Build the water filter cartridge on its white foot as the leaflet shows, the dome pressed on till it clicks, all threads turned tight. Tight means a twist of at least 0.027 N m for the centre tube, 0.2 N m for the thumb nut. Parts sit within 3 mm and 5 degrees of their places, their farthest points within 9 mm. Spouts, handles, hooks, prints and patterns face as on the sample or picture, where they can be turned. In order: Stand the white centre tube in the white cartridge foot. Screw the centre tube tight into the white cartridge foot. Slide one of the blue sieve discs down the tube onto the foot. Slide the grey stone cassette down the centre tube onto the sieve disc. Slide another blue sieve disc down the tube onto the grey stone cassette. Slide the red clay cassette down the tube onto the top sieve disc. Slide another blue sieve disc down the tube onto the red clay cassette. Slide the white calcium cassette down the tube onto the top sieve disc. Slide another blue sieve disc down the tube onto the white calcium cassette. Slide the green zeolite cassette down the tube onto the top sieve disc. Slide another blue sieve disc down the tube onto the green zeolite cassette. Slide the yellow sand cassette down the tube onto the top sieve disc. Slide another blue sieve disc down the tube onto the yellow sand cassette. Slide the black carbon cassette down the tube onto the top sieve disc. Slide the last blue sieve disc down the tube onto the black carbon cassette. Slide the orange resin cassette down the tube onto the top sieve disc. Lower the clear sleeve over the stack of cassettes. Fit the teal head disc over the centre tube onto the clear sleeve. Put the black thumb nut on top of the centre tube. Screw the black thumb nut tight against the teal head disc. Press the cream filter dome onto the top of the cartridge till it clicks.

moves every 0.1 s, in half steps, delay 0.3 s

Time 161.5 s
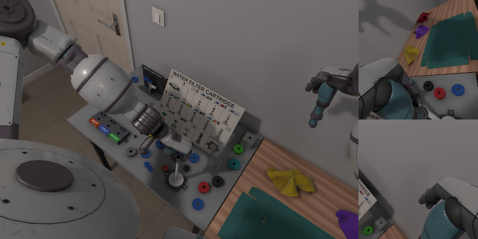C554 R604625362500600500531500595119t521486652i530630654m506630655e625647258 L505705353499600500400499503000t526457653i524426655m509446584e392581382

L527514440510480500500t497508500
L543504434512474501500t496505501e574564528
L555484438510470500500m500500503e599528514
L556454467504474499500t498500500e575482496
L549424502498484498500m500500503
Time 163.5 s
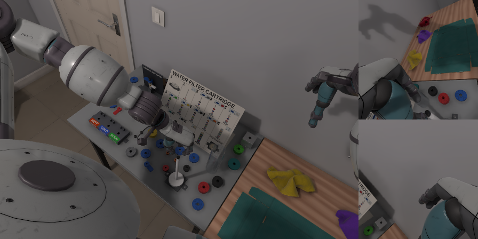C554 R604624362500600500531500595119t521486652i530630654m506630655e625648259 L505690353499600500400499504012t522465653i523419655m509445593e381584381

Le475566521
Le475570519
Le480572516
Le484572515
Le485572513
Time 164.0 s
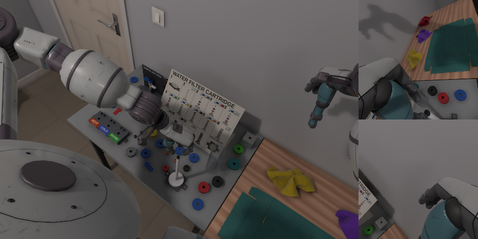C554 R604625362500600499531500595119t521486652i530630654m506630655e625648259 L505690353499600500400499504012t522465653i523419655m509445593e378593384

Le483568511
Le486570509
Le490572508
Le492570507
L502500498e495570505
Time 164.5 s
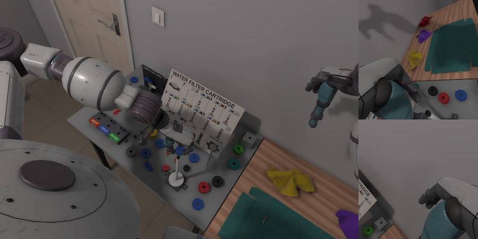C554 R604624362500600500531500595119t521486652i530630654m506630655e625648259 L505690353499600500400499504012t522465653i523419655m509445593e373611388

Le497570503
Le498568502
Le498570500
Le500570498
Le503570497
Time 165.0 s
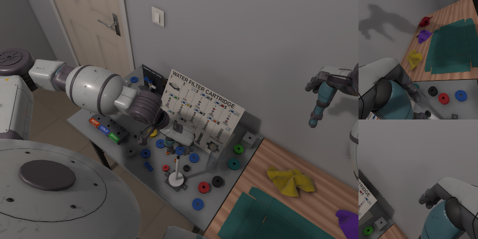C554 R604624362500600500531500595119t521486652i530630654m506630655e625648259 L505690353499600500400499504012t522465653i523419655m509445593e371630390

Le505570495
Le508568493
Le510568492
Le513570488
Le515570487
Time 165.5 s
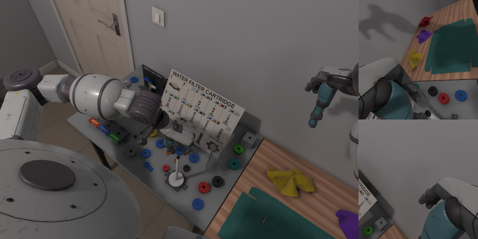C554 R604624362500600500531500595119t521486652i530630654m506630655e625648259 L505690353499600500400499504012t522465653i523419655m509445593e371648389

Le518568485
Le519570486
Le522568482
Le522564482
hold
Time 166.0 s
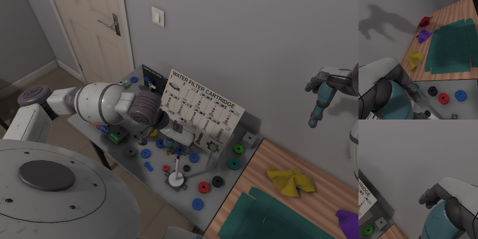C554 R604625362500600500531500595119t521486652i530630654m506630655e625648259 L505690353499600500400499504012t522465653i523419655m509445593e375667386

hold
hold
hold
hold
Lt500503501i500496501
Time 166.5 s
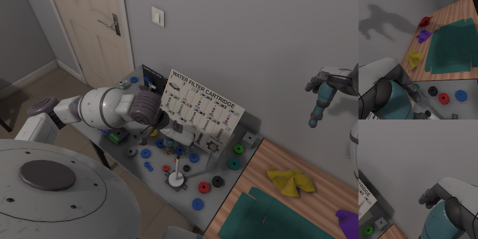C554 R604624362500600500531500595119t521486652i530630654m506630655e625648259 L505690353499600500400499504012t522465653i523419655m509445593e378678382

Lt499515503i498482502
Lt499531502i498465501
Lt500540499i499461498
Lt501534496i500469495
Lt501521496
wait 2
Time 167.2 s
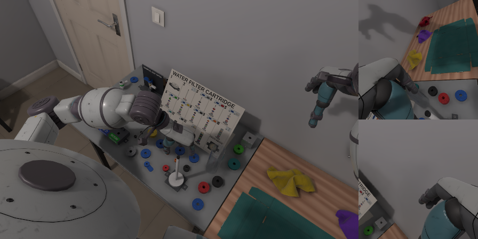C554 R604625362500600500531500595119t521486652i530630654m506630655e625648259 L505690353499600500400499504056t521493656i521386657m509445593e379678383

hold
L503508505498500500500t500495501i500501500
L506520511494498499500t500491501i500504501
L511538523490494500500t500488501i500507502
L515556532487490501500t500489500i500509501
L522572540484488500500t500489500i500510501
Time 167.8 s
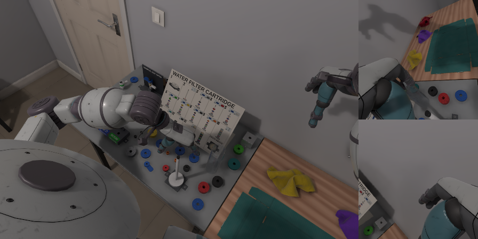C554 R604624362500600500531500595119t521486652i530630654m506630655e625648259 L506690354499600500400499504084t522512652i521371653m509445593e378679382

L525584546482486498500t500489500i500510500
L527588547480484496500t500490500i500510500
L527588545480484496500t500490495i500511500
L527590545480484496500t501489487i500511496
L527590545482484496500t501491486i501511490
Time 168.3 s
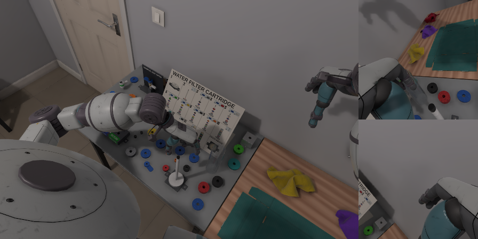C554 R604625362501600500531500595119t521486652i530630654m506630655e625648259 L510706362499599487400498495059t522495653i521384655m509445593e377688378

L525592544480484496500i501506492
L525590546480484496500i501503492
L527590547483484494500t500500498i501501494
L527588545483486494500t498500500i501502495
L520582537487488495500t500501500
